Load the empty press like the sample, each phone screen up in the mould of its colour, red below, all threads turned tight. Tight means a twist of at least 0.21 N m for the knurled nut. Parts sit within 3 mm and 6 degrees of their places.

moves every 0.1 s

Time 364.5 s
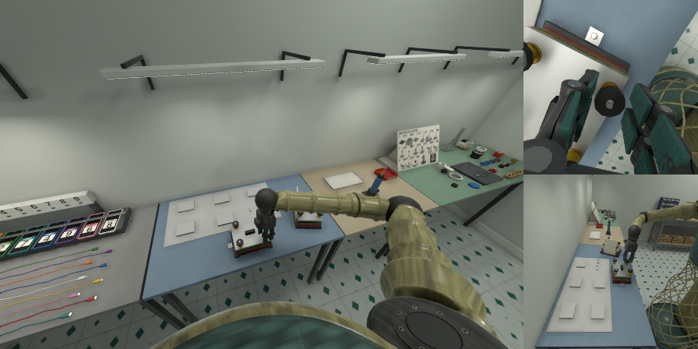C539 R505679363501600500551500414038e625623351

R499500500500458500500
R499500500500451500500e501490504
R500499500500450500500
R500500499500449500500e500490504
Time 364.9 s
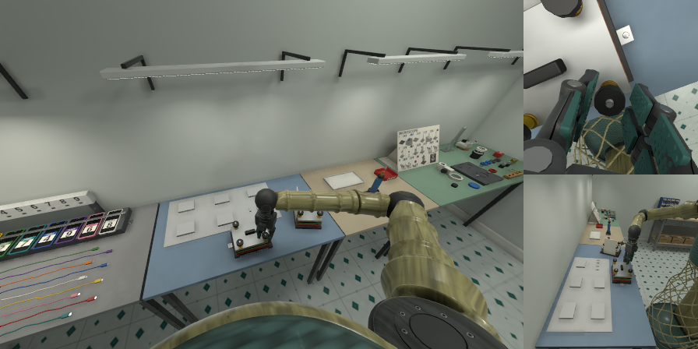C539 R505679363500600500596500471038e625619352

R500499500500450500500
R500499500500450500500e500492503
R500499500500450500500
R499500499500450500500e499491504
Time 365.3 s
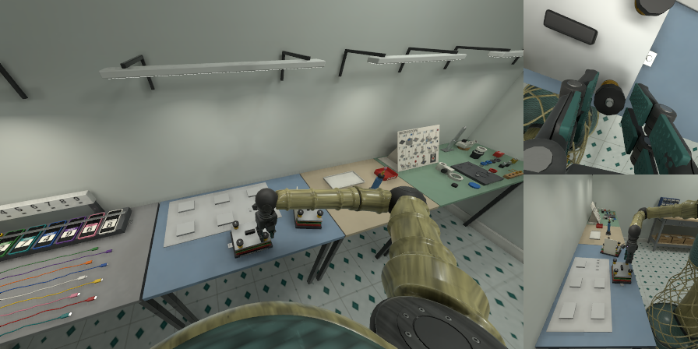C539 R506679363500600500588500547038e626615354

R499500500500450500500
R500500500500450499500e499493503
R500499500500449499500
R499500499500449500500e499492503
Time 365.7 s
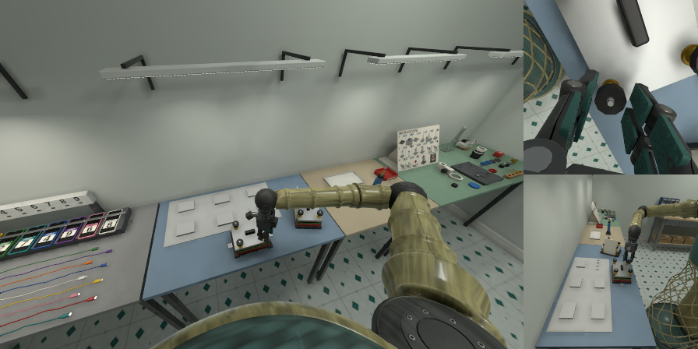C539 R505679363501600500530500595038e625611356

R499499500500450500500
R500500500500450500500e500490503
R500499500500450500500e501492502
R500500499500450499500
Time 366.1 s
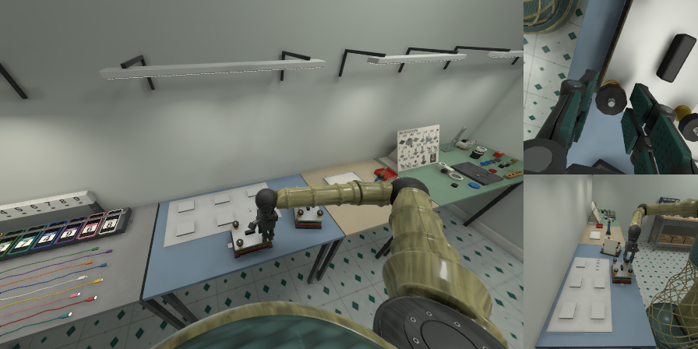C539 R506679363500600500456500590038e625607357

R499499500500450499500e498492504
R499499500499449500500
R500500500499449500500e500492502
R500500500500450500500
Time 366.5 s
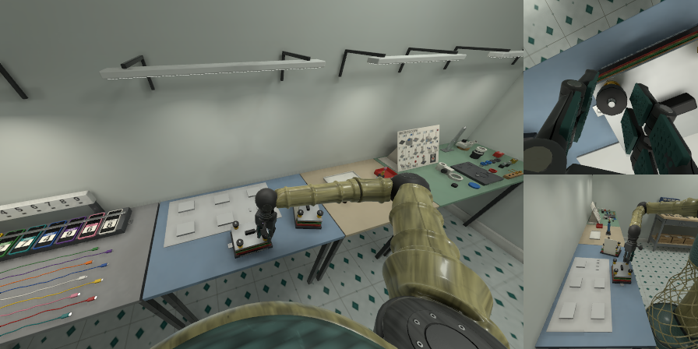C539 R506679363500600500405500532038e624603358

R499500500500450500500e499493503
R499499500500453500500
R500499499500471500500
hold
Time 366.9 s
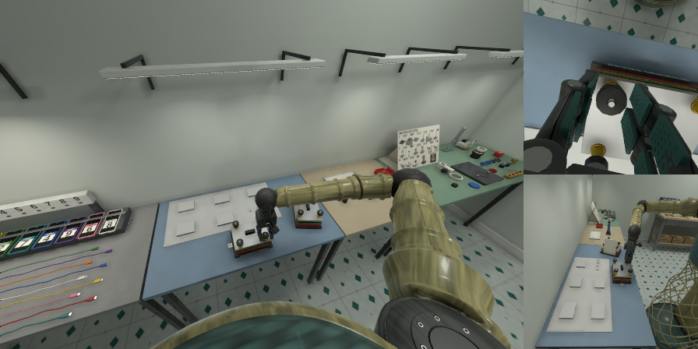C539 R506678363500600500402500479038e624599359

hold
R499500500
hold
hold
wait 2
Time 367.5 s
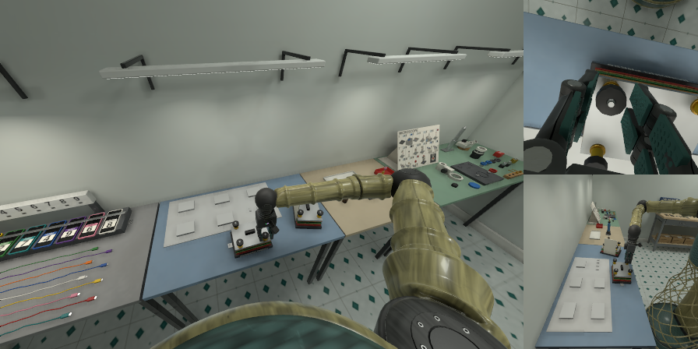C539 R505679363500600500402500479038e624599360

R499501500
hold
hold
R500499499
R500499499500511500480e501504498
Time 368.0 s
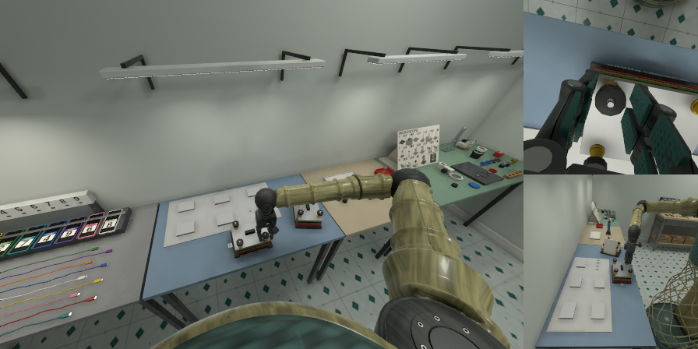C539 R505679363500600500402500479038e624599360

R500500500500531500500
R500500500500545500500e501509497
R500500500500549500500
R500500500500550500500e501509497
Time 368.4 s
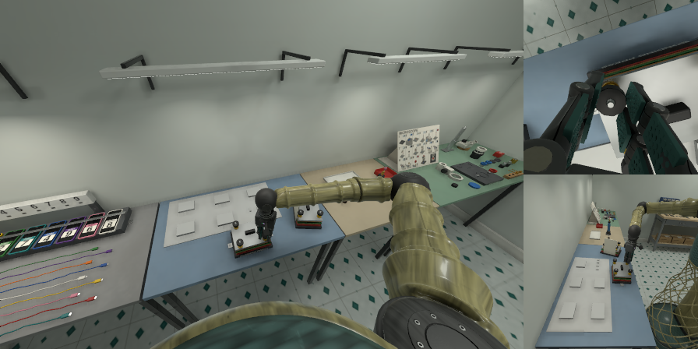C539 R505679363500600499407500538027e624603358

R500500500500551500500
R500500500500552500500e501508497
R500500500500552500500e502510496
R500500500500552500500
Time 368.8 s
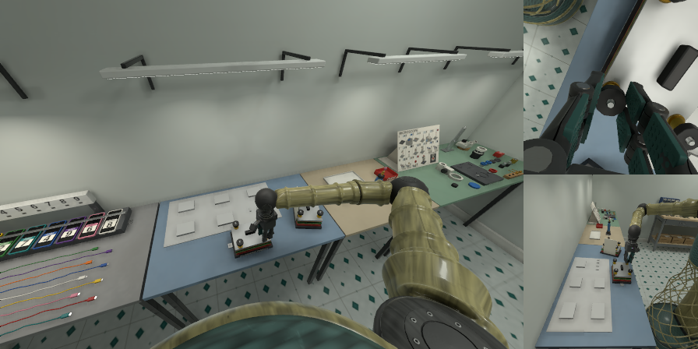C539 R505679363500600500461500592027e625607357

R500500500500552500500e500509497
R500500500500551500500
R500500500500543500500e500509497
R500500500500532500500
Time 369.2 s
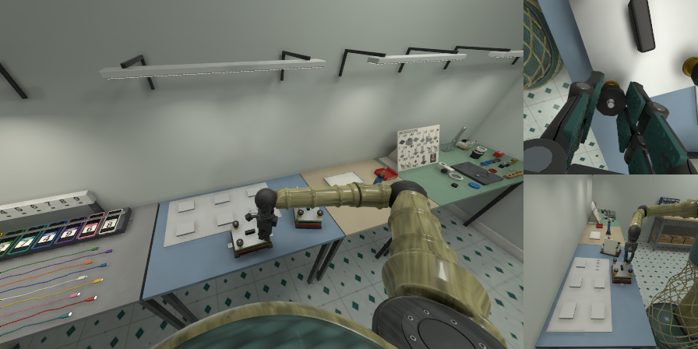C539 R505679363500600500534500594027e625610356

R500500500500527500500
R500500500500526500500e500505498
R500500500500525500500
R500500500500525500500
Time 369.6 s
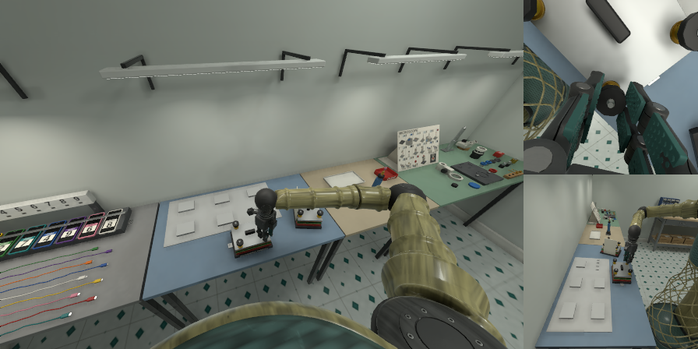C539 R505679363500600500568500573027e625612355

R500500500500525500500e501506497
R500500500500526500500
R500500500500526500500
R500500500500525500500
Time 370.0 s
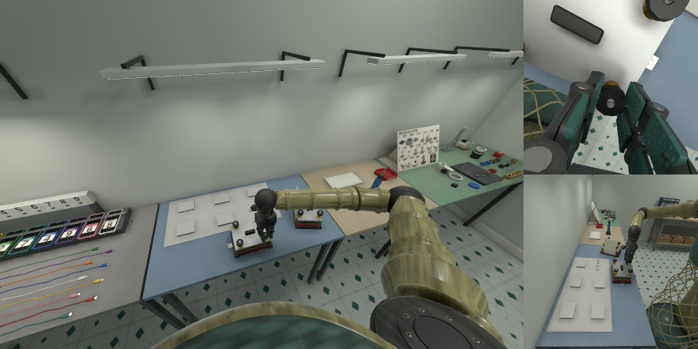C539 R505679363501600500591499541027e625615354

R500500500500525500500e502507497
R500500500500526500500
R500500500500526500500
R500500500500526500500
